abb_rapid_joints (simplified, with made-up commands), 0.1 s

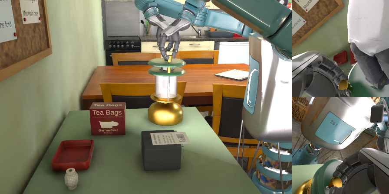R joints 109 13 -83 55 131 -112 -95, 489 -82 303, 0 -1 -100, -86 50 0, 17, tips 15 30 124, 24 63 125, 6 63 125. L joints 131 5 -101 100 94 -104 133, 449 28 291, -1 0 -100, -71 -70 0, 17, tips 15 -31 124, 24 -62 126, 6 -63 125. Torso joints 275. Base. Camera 312 959 441, 23 -92 -32, -97 -24 0
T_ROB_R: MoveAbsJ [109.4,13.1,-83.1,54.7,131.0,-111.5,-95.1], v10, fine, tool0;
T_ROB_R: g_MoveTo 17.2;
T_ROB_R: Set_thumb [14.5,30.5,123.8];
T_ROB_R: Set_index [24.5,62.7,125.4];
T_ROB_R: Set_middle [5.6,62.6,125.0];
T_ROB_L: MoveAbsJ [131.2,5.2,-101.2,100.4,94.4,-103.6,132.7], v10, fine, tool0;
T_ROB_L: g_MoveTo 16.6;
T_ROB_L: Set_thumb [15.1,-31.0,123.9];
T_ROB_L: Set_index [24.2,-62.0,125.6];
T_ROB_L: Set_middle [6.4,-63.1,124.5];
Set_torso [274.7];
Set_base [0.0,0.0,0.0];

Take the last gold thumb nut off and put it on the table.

T_ROB_R: MoveAbsJ [110.7,12.6,-82.7,53.3,131.7,-112.6,-94.6], v60, fine, tool0;
T_ROB_R: g_MoveTo 2.6;
T_ROB_R: Set_thumb [17.0,44.1,119.9];
T_ROB_R: Set_index [22.8,53.9,122.7];
T_ROB_R: Set_middle [5.6,57.8,123.2];
T_ROB_L: MoveAbsJ [134.0,5.5,-101.8,100.2,96.7,-102.9,131.6], v150, fine, tool0;
T_ROB_L: g_MoveTo 1.9;
T_ROB_L: Set_thumb [17.3,-45.1,119.8];
T_ROB_L: Set_index [22.6,-53.3,123.3];
T_ROB_L: Set_middle [6.3,-57.6,122.4];
